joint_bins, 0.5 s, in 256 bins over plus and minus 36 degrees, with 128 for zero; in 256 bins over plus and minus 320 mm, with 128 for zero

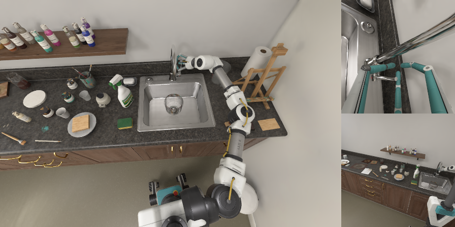R joints 98 41 -84 49 -76 44 -142, 928 -258 1059, 75 33 -58, 61 -68 41, 20, tips 0 -16 200, 13 8 199, -14 8 200. Torso joints 270. Base. Camera 136 -23 1776, 47 -11 -88, -23 -97 0

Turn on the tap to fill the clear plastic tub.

133 149 122 170 113 124 158 13 128 128 128 128 128 128 128 128 128 128 128 128 128
